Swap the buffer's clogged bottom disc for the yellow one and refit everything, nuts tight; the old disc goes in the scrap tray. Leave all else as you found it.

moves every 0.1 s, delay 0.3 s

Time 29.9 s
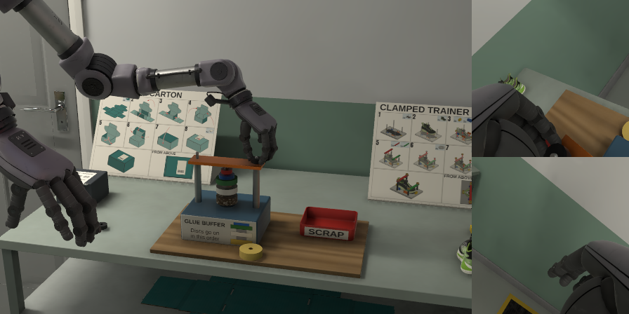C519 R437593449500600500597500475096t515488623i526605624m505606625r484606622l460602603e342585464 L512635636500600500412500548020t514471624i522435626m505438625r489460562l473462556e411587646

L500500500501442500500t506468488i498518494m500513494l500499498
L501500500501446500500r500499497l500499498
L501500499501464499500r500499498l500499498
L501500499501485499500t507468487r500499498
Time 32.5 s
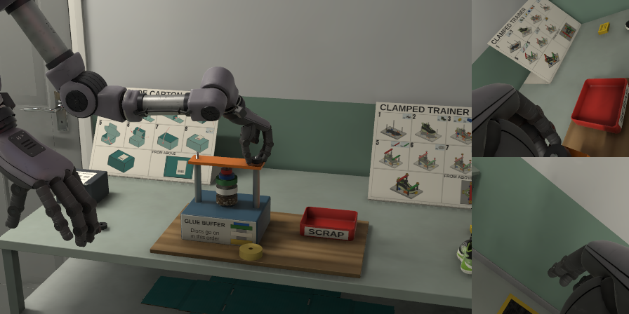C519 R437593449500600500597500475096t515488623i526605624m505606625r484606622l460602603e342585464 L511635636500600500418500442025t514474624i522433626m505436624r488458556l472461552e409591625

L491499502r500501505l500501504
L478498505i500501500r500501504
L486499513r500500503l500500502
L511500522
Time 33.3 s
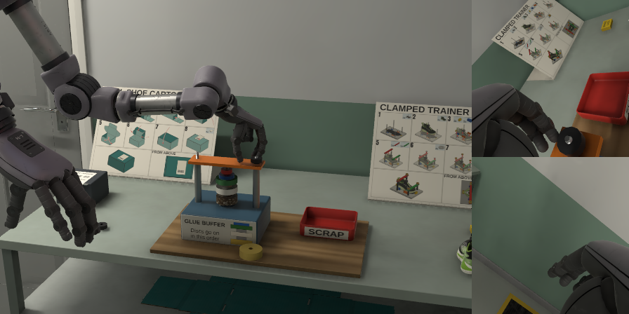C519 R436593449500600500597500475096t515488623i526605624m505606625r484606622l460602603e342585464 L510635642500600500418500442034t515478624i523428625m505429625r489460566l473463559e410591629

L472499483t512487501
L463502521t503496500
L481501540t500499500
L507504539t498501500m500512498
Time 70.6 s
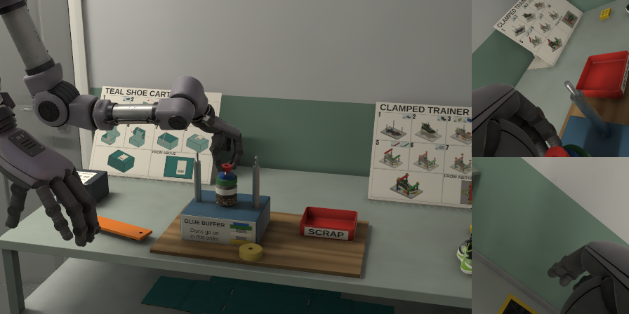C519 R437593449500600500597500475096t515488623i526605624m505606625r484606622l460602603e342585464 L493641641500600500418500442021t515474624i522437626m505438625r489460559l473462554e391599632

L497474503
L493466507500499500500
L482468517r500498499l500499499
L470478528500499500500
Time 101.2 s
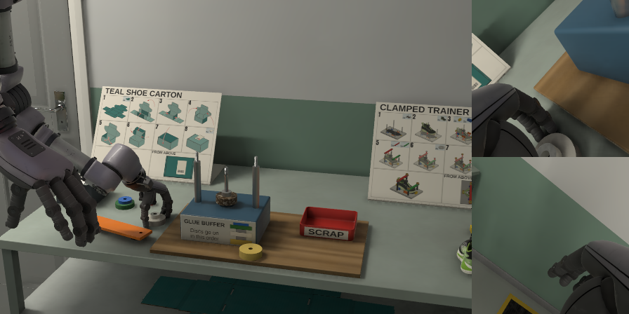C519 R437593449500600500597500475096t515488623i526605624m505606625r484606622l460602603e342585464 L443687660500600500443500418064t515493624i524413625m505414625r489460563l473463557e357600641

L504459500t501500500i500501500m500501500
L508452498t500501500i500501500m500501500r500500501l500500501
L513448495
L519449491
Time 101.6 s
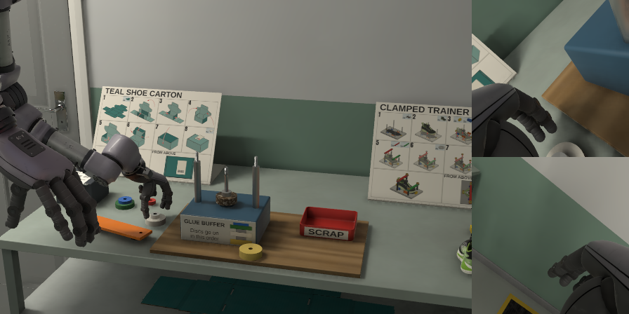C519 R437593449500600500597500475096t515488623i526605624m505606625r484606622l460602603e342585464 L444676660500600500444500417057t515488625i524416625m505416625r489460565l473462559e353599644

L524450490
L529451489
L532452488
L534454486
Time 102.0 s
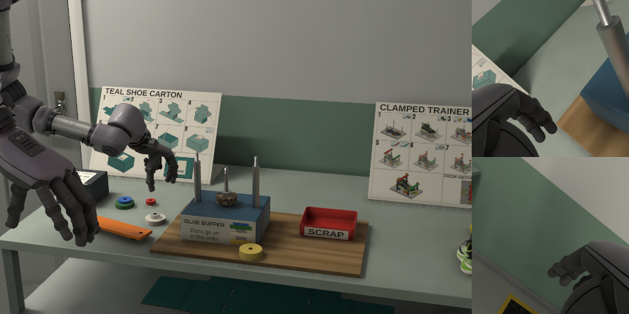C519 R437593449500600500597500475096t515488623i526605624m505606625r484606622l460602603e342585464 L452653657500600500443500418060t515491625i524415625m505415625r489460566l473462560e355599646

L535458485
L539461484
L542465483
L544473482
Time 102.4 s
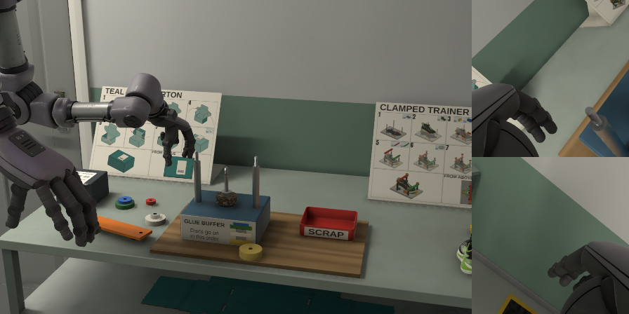C519 R437593449500600500597500475096t515488623i526605624m505606625r484606622l460602603e342585464 L464636652500600500443500418060t515491625i524415625m505415625r489460566l473462560e370601642

L546482481
L542501483
L533521487
L520534491
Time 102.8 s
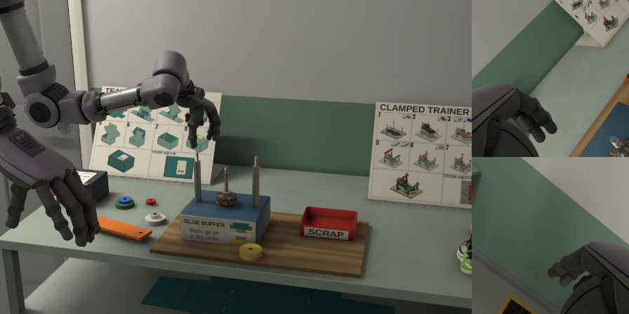C519 R437593449500600500597500475096t515488623i526605624m505606625r484606622l460602603e342585464 L485624644500600500444500417060t515491625i524415625m505415625r489460566l473462560e390599632

L510535495
L503526499
hold
hold
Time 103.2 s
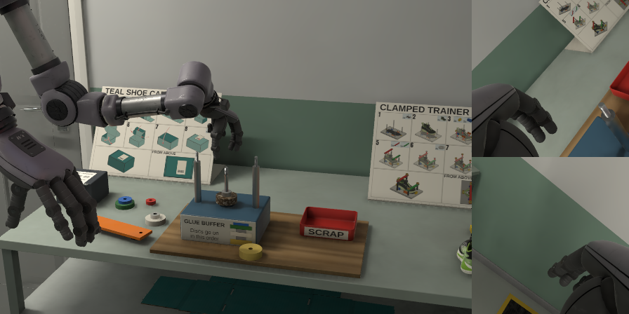C519 R437593449500600500597500475096t515488623i526605624m505606625r484606622l460602603e342585464 L493636641499600500444500417060t515491625i524415625m505415625r489460566l473462560e398597626

hold
L499508500i500501500m500501500
L500516500t500496500i500504500m500504500
L499521500t500493500i499508500m500508500
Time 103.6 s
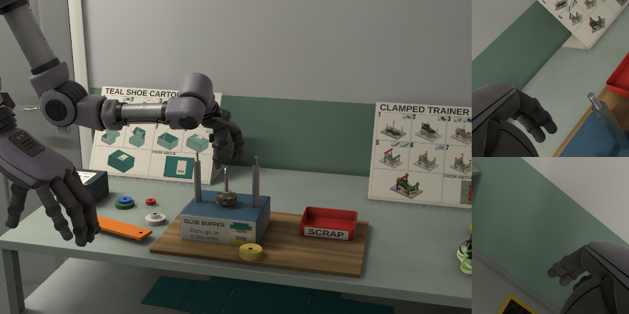C519 R437593449500600500597500475096t515488623i526605624m505606625r484606622l460602603e342585464 L493638641500600500443500418060t515491625i524415625m505415625r489460566l473462560e397597626

L500521500t500490500i499510500m500510500
L500522500t500489500i499511500m500511500
L500522500t500497500i500502500m500502500l500500499
L500522500t500501500i500501500m500501500l500500499
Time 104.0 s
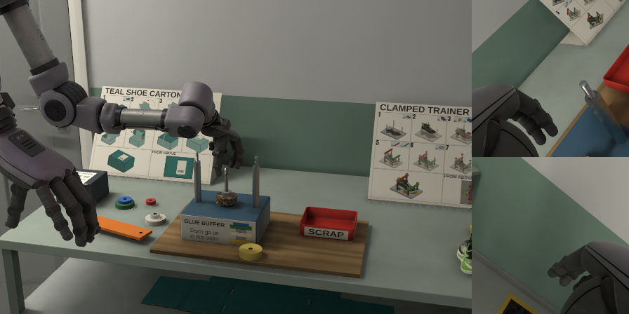C519 R437593449500600500597500475096t515488623i526605624m505606625r484606622l460602603e342585464 L493645641500600500443500417047t515485625i523422625m505422626r489460566l473462560e397597625

L500522500t500500499i500502500m500502500l500500499
L500519500t500499500i500501500m500501500l500500501
L500516500t500493499i500503499m500503499r500500499l500500499
L500510500t500499500i500501500m500502500r500501500l500500501
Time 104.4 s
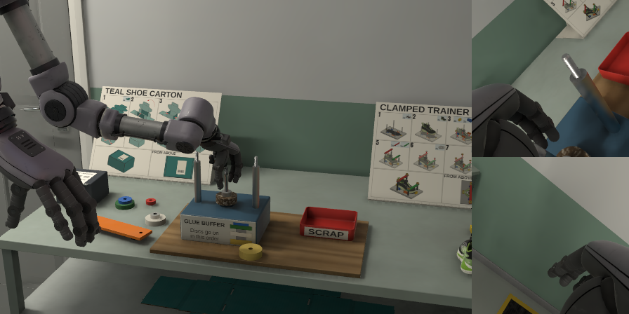C519 R437593449500600500597500475096t515488623i526605624m505606625r484606622l460602603e342585464 L493656641500600500443500418038t515481624i523428625m505428626r489460566l473462559e397597625

Li500500501m500501500r500501500
Lt500496500i500502500m500503500r500500499l500499500
Lt501492499i500504499m500504499r500500497l500500498
Lt501490499i500505499m500505499
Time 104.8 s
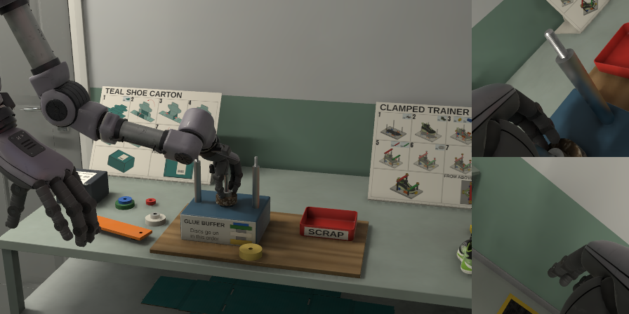C519 R437593449500600500597500475096t515488623i526605624m505606625r484606622l460602603e342585464 L493659641500600500443500418034t515478624i523428626m505429625r489461566l473462560e398597624

Lt501491498i500506499m500504499r500500497l500500497
L499499500t500492498i500506499m500505499r500500497
L500492501t500491498i500506499m500505499l500500498
L500483501t500490498i500505499m500505499r500500497l500500498
L501474501m500505499r500499497l500500498
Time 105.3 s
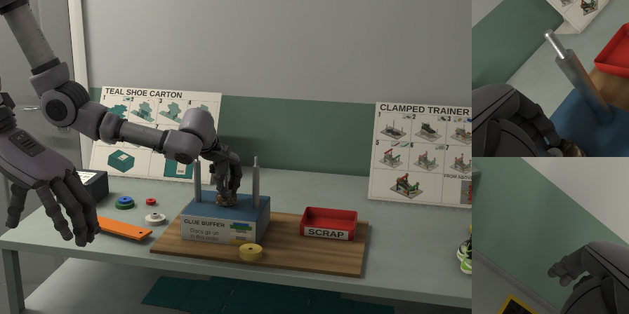C519 R437593449500600500597500475096t515488623i526605624m505606625r484606622l460602603e342585464 L493659640500600500443500418020t516470623i522435624m505435624r489460562l473462556e398597624

L500471501t500489497i500504499m500506498l500500498
L500469501r500499498l500499498
L500470501t500488497i500504499m500506498r500499498l500499498
L500471501l500499498
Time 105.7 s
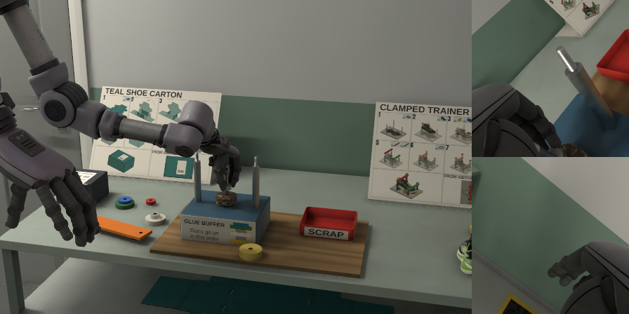C519 R437593449500600500597500475096t515488623i526605624m505606625r484606622l460602603e342585464 L493651640500600500444500417018t516469624i522437624m505436625r489460559l473462554e397597625

L500475501r500499499l500499498
L500485501
Lm500507498r500498499l500499499
L500500499
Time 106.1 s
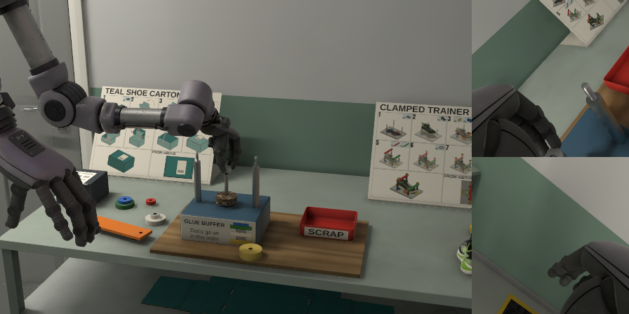C519 R437593449500600500597500475096t515488623i526605624m505606625r484606622l460602603e342585464 L493638641500600500444500417018t516469624i522437624m505435625r488458557l472461552e397597626

hold
hold
L500500500
L500495500
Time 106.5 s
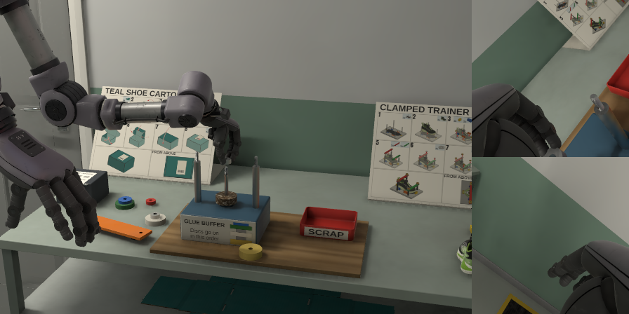C519 R437593449500600500597500475096t515488623i526605624m505606625r484606622l460602603e342585464 L493637641500600500443500418018t516469624i522437624m505435625r488457556l472460551e397597626

L500485501
L497474504
L491465509
L482468518
L473483528
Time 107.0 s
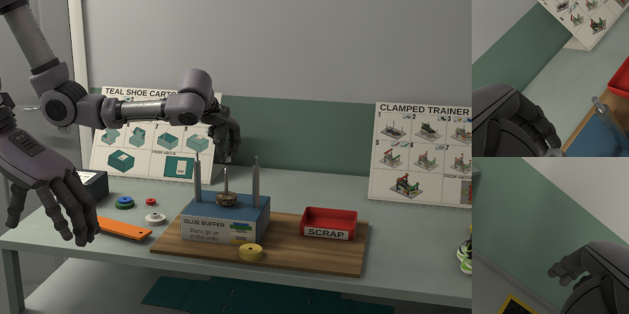C519 R437593449500600500597500475096t515488623i526605624m505606625r484606622l460602603e342585464 L493633641500600500443500417018t516469624i522437624m505435625r488457556l472460551e397597627

L466503534
L465519535
L466530534
L468536532
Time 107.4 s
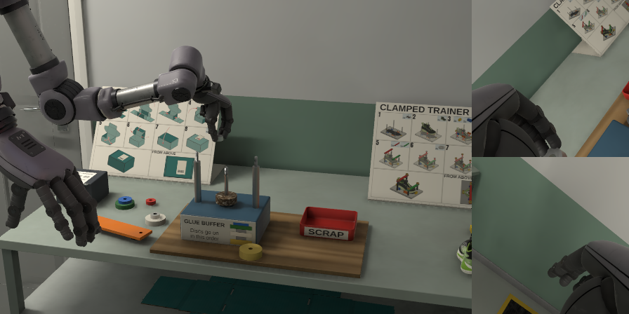C519 R437593449500600500597500475096t515488623i526605624m505606625r484606622l460602603e342585464 L484623649500600500443500418018t516469624i522437624m505435625r488457556l472460551e389598639

L470539530t501489497m500508497
L471543529
L474544527
L475547525
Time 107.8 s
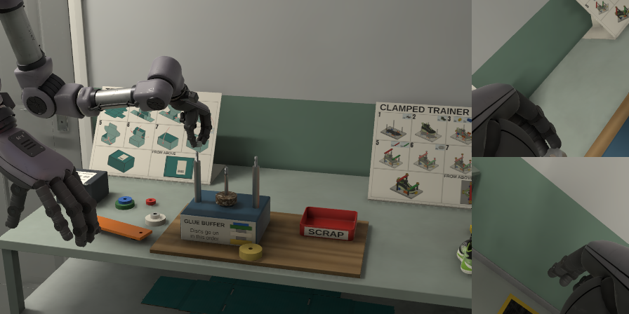C519 R437593449500600500597500475096t515488623i526605624m505606625r484606622l460602603e342585464 L470636663500600500443500418018t516469624i522437624m505435625r488457556l472460551e373597655

L477549523
L479550520
L482551517
L485552514
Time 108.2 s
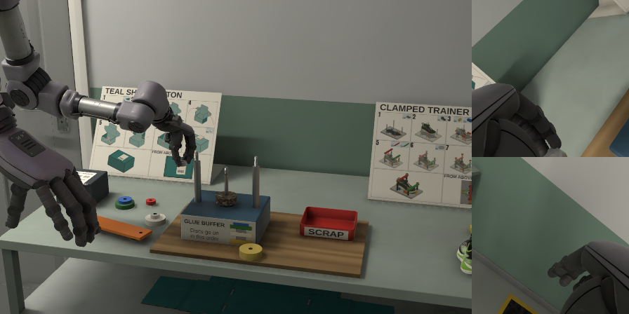C519 R437593449500600500597500475096t515488623i526605624m505606625r484606622l460602603e342585464 L458657675500600500443500418018t516469624i522437624m505436625r488457556l472460551e363594661

L491547510
L496537505
L499527501
L500521500
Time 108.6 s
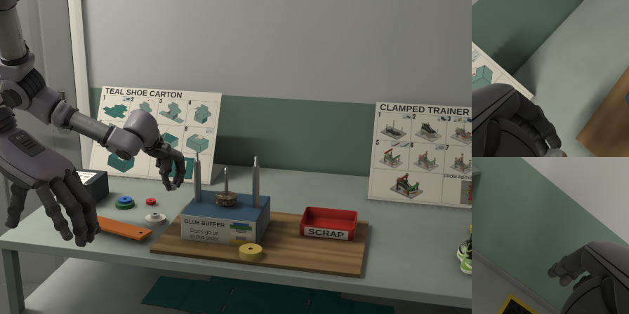C519 R437593449500600500597500475096t515488623i526605624m505606625r484606622l460602603e342585464 L452676681499600500443500418018t516469624i522437624m505436625r488457556l472460551e363596657

L500513499
L500505500
hold
hold
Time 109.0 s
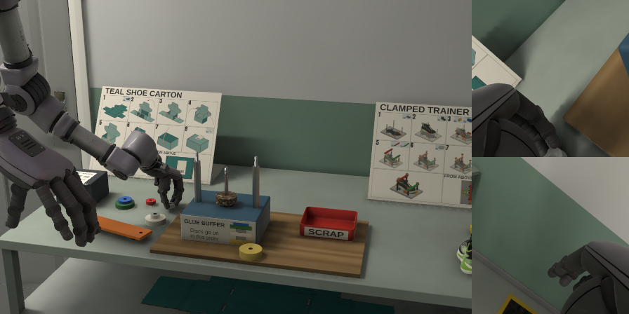C519 R437593449500600500597500475096t515488623i526605624m505606625r484606622l460602603e342585464 L452687681500600500443500418018t516469624i522437624m505436625r488457556l472460551e367598653

L500500500
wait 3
Lt500491497i500503500m500507497
Lt500496499i500501500m500503499
Lt500501500i500499500m500499500
hold
Li500499500m500499500
Lt500501500i500499500m500499500
Lt500502500i500497500m500498500
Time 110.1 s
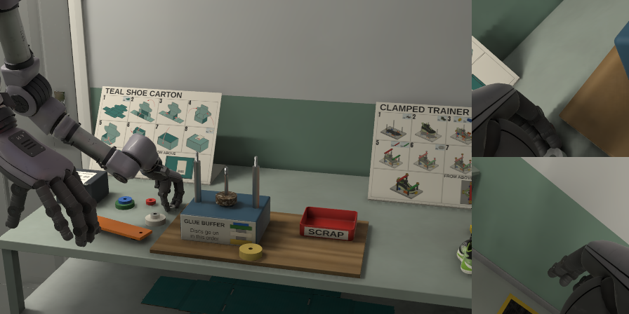C519 R437593449500600500597500475096t515488623i526605624m505606625r484606622l460602603e342585464 L452687681500600500443500418020t516471624i522436624m505435625r488457556l472460551e367598653

Lt500508500i501493500m500493500r500501502l500501502
Lt499513500i501489501m500491500r500501505l500501504
Lt499518500i501487501m500489500r500501505l500501505
Lt499515500i501487500m500489500r500501505l500501505
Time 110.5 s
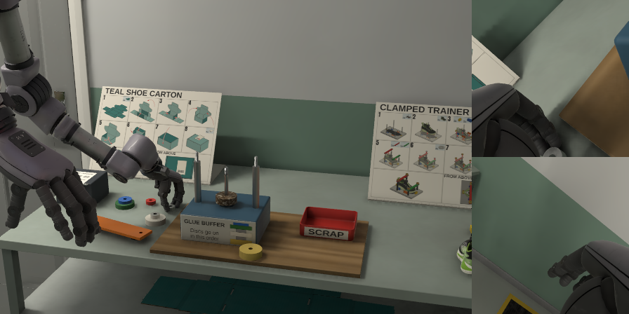C519 R437593449500600500597500475096t515488623i526605624m505606625r484606622l460602603e342585464 L452687681500600500443500418023t516472624i522434625m505433625r488457556l472460551e367598653

Li501487500m500490500r500501505l500501504
Lt500503500i501490500m500494500r500501504l500501503
Li500497500m500496500r500502504l500501502
Li500502500r500501502
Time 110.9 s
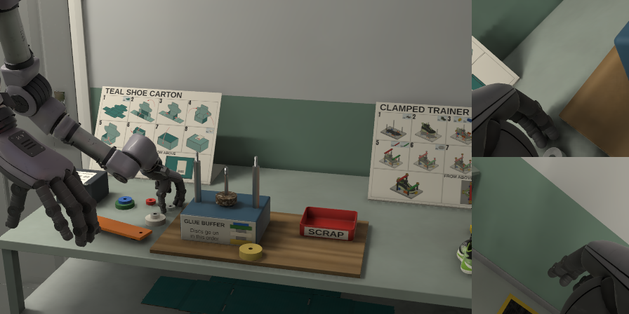C519 R437593449500600500597500475096t515488623i526605624m505606625r484606622l460602603e342585464 L452687681500600500443500418057t515490624i524417625m505419625r488458562l473462557e367598653

L500493500l500500501
L499482500
L500468500
L501457500m500501500
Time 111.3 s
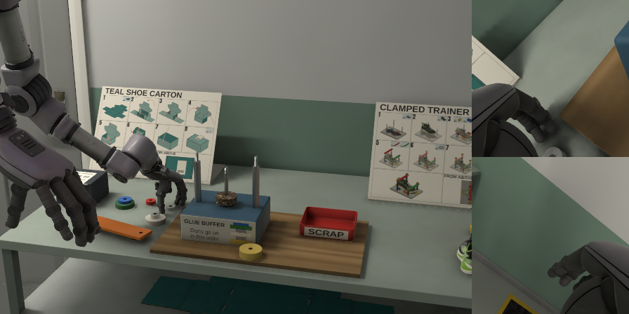C519 R437593449500600500597500475096t515488623i526605624m505606625r484606622l460602603e342585464 L452687681500600500443500418061t515491624i524414625m505415625r489460566l473463559e367598653

L503449497
L505444495
L508444492
L511444490
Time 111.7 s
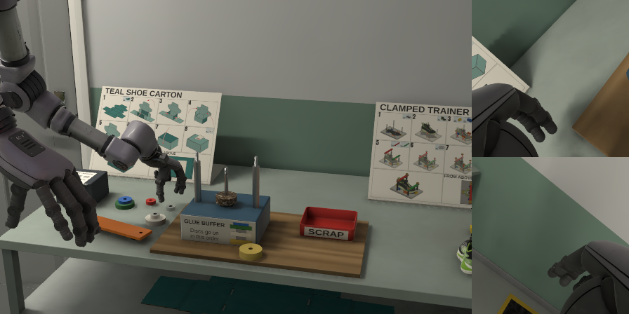C519 R437593449500600500597500475096t515488623i526605624m505606625r484606622l460602603e342585464 L452670681500600500444500417060t515491624i524416625m505415625r489460566l473462559e360594661

L514446487
L518448483
L523451478
L527456474
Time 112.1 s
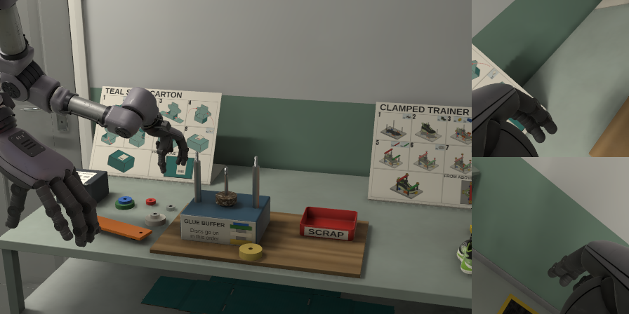C519 R437593449500600500597500475096t515488623i526605624m505606625r484606622l460602603e342585464 L455649677500600500443500418060t515491624i524416625m505416625r489460566l473462559e361590669

L531463469
L535470464
L538482462
L539492460
